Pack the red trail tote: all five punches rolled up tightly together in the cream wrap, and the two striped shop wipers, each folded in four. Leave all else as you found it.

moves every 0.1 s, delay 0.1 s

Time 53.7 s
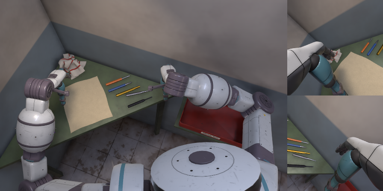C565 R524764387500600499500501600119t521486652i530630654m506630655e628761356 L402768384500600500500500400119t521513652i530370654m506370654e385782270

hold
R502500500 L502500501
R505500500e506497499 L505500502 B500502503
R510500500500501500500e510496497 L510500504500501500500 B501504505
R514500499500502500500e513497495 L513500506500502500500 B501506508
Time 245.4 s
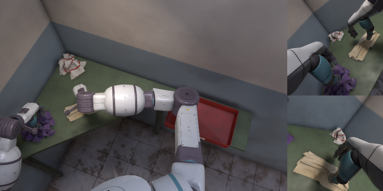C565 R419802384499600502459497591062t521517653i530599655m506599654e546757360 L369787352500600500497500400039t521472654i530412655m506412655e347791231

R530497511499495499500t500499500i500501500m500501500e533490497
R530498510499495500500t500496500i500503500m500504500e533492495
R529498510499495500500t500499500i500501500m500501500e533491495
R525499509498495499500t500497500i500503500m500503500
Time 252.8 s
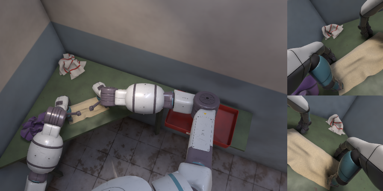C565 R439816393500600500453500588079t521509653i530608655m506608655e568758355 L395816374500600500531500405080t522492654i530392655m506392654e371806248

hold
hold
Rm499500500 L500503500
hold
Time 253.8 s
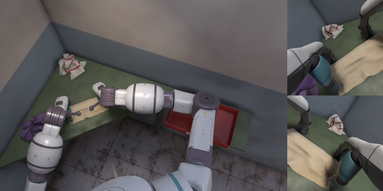C565 R439816393500600500453500588080t521507653i530608655m505608654e568758355 L395816374500600500531500405080t521493653i530392655m506392655e371806248

Lt500499500
hold
Rm501500500
hold
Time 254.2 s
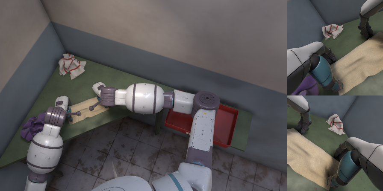C565 R439816393500600499453500588081t521507653i530608655m505608654e568758355 L395816374500600500531500405080t521492654i530392655m506392655e371806248

hold
hold
Rt500502500i500499500m500498500 Li500502500m500502500
Rt500505500i500496500m500495500 Lt500496500i500505500m500505500
Li500505500
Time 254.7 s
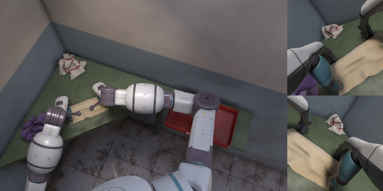C565 R439816393500600499453500588080t522507653i530608655m506608654e568758355 L395816374500600500531500405080t521492653i530392655m506392655e371806248

Rt500505500i500495500m500495500 Li500505500m500505500
Rt500505500i500495500m500495500 Lt500496500i500505500m500505500
Rt500505500i500495500m500495500 Lt500496500i500505500m500505500
Rt500505500i500495500m499495500 Lt500496500i500505500m500505500
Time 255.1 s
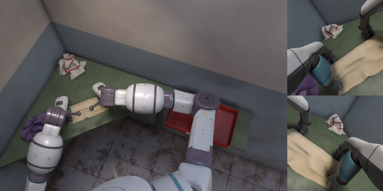C565 R439816393500600499453500588071t521511653i530603655m506602654e568758355 L395816374500600500531500405071t521490653i530399655m506397655e371806248

Rt500505500i500495500m499495500 Lt500495500i500505500m500505500
Rt501505500i500495500m500495500 Li500505500m500505500
Rt501505500i500495500m500495500 Lt500495500i500505500m500505500
Rt501505500i500495500m500495500 Lt500495500i500505500m500505500
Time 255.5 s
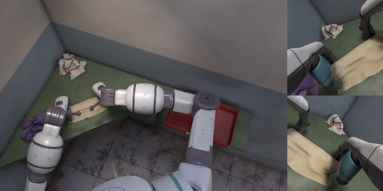C565 R439816393500600500453500588062t521514653i530597655m506595654e568758355 L395816374500600500531500405062t521487653i530405655m506403655e371806248

Rt500505500i500495500m500495500 Lt501495500i500505500m500505500
Rt500505500i500495500m500495500 Lt501495500i500505500m500505500
Rt500505500i500494500m500495500 Lt500495500i500505500m500505500
Rt500505500i500494500m500495500 Lt500495500i500505500m500505500
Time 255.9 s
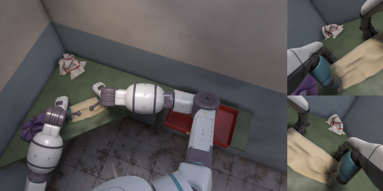C565 R439816393500600500453500588052t521519653i530592655m506589654e568758355 L395816374500600500531500405052t521483653i530411655m506409655e371806248

Rt500505500i500494500m500495500 Lt500494500i500505500m500505500
Rt501505500i500494499m500495500 Lt500494500i500506500m500505500
Rt501505500i500494499m500495500 Lt500494500i500506500m500505500
Rt501505500i500494500m500495500 Lt500494500i500506500m500505500
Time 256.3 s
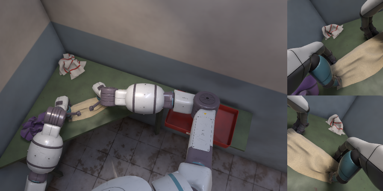C565 R439816393500600500453500588041t521523653i530586655m506582654e568758355 L395816374500600500531500405041t521477653i530416655m506416655e371806248

Rt500505500m500495500 Lt501494500i500506500m500505500
Rt500505500i500496500m500495500 Lt501494500i500507500m500505500
Rt500505500i500494500m500495500 Lt500494500i500507499m500505500
Rt500505500i500494500m500495500 Lt500494500i500508499m500505500
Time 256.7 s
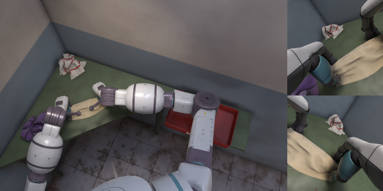C565 R439816393500600500453500588030t521527653i530581655m506576654e568758355 L395816374500600500531500405028t521471653i530422655m506422655e371806248

Rt500505500i500494500m500495500 Lt500494500i500507500m500505500
Rt500505500i500492499m500495500 Lt500494500i500505500m500505500
Rt500505500i500492499m500495500 Lt500494500i500507500m500506500
Rt500506500i500493499m500495500 Lt500494500i500508499m500506500
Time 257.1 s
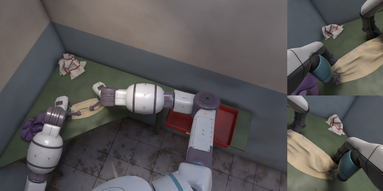C565 R439816393499600500453500588019t521532653i530575655m506569655e568758355 L395816374500600500531500405015t521465653i530429655m506429655e371806248

Rt501506500i500495500m500495500 Lt500494500i500508499m500506500
R500504501t501506500i500495500m500495500 Lt500493499i500507498m500506499
Rt501506500i500494500m500496500 Lt500497499m500503499
R500504501t500507500i500493499 Lt501487496i499510496m500504498
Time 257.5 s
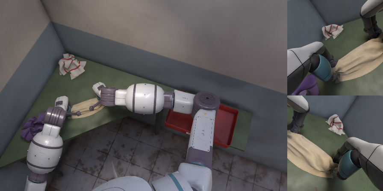C565 R439816393500600500453500588008t521537653i530568655m506563655e568758355 L395816374500600500531500405005t521461654i530435656m506436655e371806248

Rt500507500 Lt502477493i498516494m500506497
Rt501508498i500494498m500498499 Lt503470489i498520491m501508495
Rt502518495i499488496m501494497
Rt503527490i499481492m501491495 Li498520491m501507496
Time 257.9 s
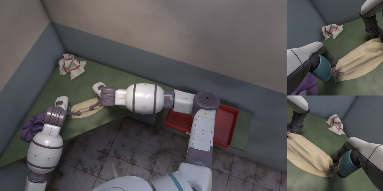C565 R439816393500600500453500588002t521540654i530564655m506561655e568758355 L395816374500600500531500405001t521459653i531437655m506438654e371806248

Rt503530489i498479491m501491495 Li495518492
hold
Ri493484493 Li499520491
Ri493482492
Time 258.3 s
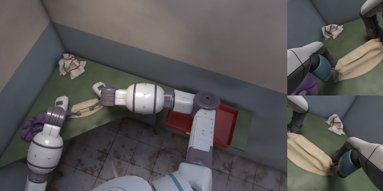C565 R439816393500600500453500588000t521544653i535561655m507553651e568758355 L395816374500600500531500405000t518457652i527436655m506440652e371806248

Ri493482492
hold
hold
Ri497480491
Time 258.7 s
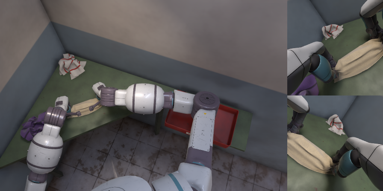C565 R439816393499600500453500588000t519545653i532563655m507553651e568758355 L395816374500600500531500405000t519457653i528436655m506440652e371806248

Rm500498499
hold
hold
hold
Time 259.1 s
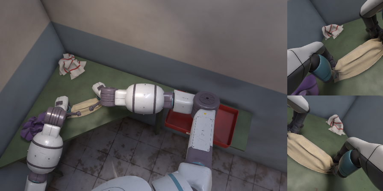C565 R439816393499600500453500588000t518545653i528564655m506554651e568758355 L395816374500600500531500405000t519457653i528436655m506440652e371806248

hold
hold
hold
hold
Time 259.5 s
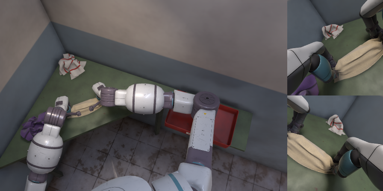C565 R439816393499600500453500588000t518545653i528564655m506554651e568758355 L395816374500600500531500405000t519457653i528436655m506440652e371806248

hold
hold
hold
hold
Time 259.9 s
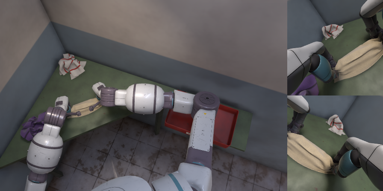C565 R439816393499600500453500588000t518545653i528564655m506554651e568758355 L395816374500600500531500405000t519457653i528436655m506440652e371806248

hold
hold
hold
hold
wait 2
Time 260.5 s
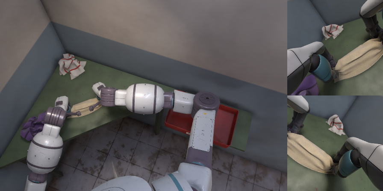C565 R439816393499600500453500588000t518545653i528564655m506554651e568758355 L395816374500600500531500405000t519457653i528436655m506440652e371806248

hold
R501501501500500499500 L500501500e496497500
R501498501500499499500 L501498501500501500500e496496501
R500495501 L501495501t506473490
R500493500500499500500 L501493501500501500500
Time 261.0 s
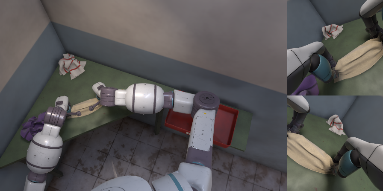C565 R439816393500600500452500588000t518545653i528564655m506554651e568758355 L395816374500600500531500405000t519457653i528436655m506440652e370805248

R499492499500499500500 L501492500500502500500
R499492499500499500500 L501492500
R499493500500499500500 L500493500500501500500
R499493500500499500500t506526490 L501493500500501500500
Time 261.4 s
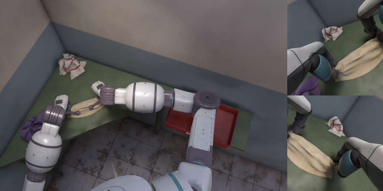C565 R439812393500600500451500587000t518545653i528565655m506554651e568756356 L396813375500600500529500404000t519457653i528436655m506440652e369804249

R500492500500499500500 L501492500
R500492499500498500500 L501491500500501500500
R500492499 L501491500500502500500
R500492500500499500500 L501491500
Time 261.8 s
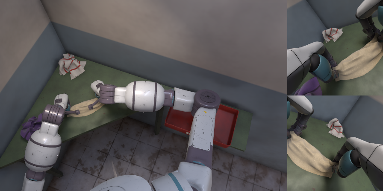C565 R438810393500600500449500586000t518545653i528565655m506554651e568755356 L396810375500600500528500404000t519457653i528436655m506440652e369803250

R500491500500499500500 L500491499500501500500
R500491500 L500491499500501500500
R500491499500499500500 L500492500
R500493499 L501493500500501500500
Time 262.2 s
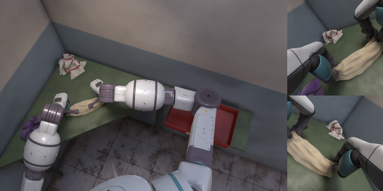C565 R438807393500600500448500585000t518545653i528565655m506554651e569754357 L396807375500600500526500403000t519457653i528436655m506440652e368802251

R500495500500499500500 L501495500
L500497499499501500500
hold
R500499499
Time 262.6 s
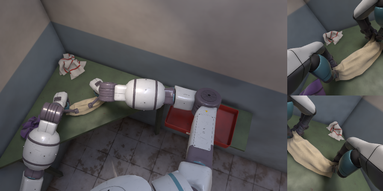C565 R438805393500600500447500585000t518545653i528565655m506554651e569753357 L396805375500600500525500403000t519457653i528436655m506440652e368802252

hold
hold
hold
hold
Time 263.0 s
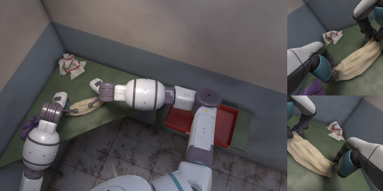C565 R438805393500600500447500585000t518545653i528565655m506554651e569753357 L396805375500600500525500403000t519457653i528436655m506440652e367802253

hold
hold
hold
hold
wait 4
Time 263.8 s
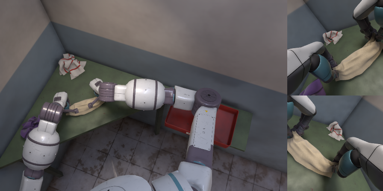C565 R438805393500600500447500585000t518545653i528565655m506554651e569753357 L396806375500600500525500403000t519457653i528436655m506440652e367802253

hold
hold
hold
hold
hold
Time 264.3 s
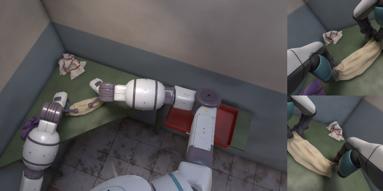C565 R438805393500600500447500585000t518545653i528565655m506554651e569753357 L396806375500600500525500403000t519457653i528436655m506440652e367802253

R502495499 L501495500
R504491499500501500500 L503492501500501500500
R506487499e505491502 L505487501
R507485499500502500500 L506485501500502500500
R508482500 L506481502
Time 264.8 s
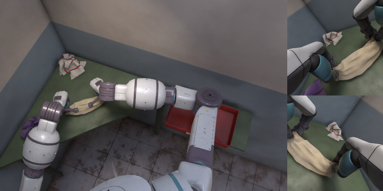C565 R439802393500600500448500585000t518545653i528565655m506554651e570752357 L397803375500600500524500403000t519457653i528436655m506440652e368801254

R508480499499502500500 L507479503500502500500
R510478499499502500500 L509478503500503500500
R512478499500503500500 L510478503500503500500
R514479500500504500500 L512479504500503499500
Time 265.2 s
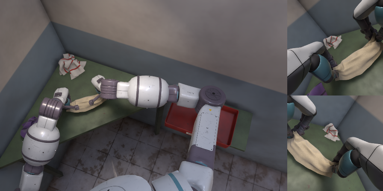C565 R443795392500600500450500587000t518545653i528565655m506554651e572748357 L400795377500600500521500402000t519457653i528436655m506440652e368798259

R517482499500504500500e512489498 L515481505500504500500
R522485500500505500500e517489496 L519485507500505500500
R527488500500506500500e520490494 L524487509500506500500
R531491500499507500500e523492492 L528490510500507500500
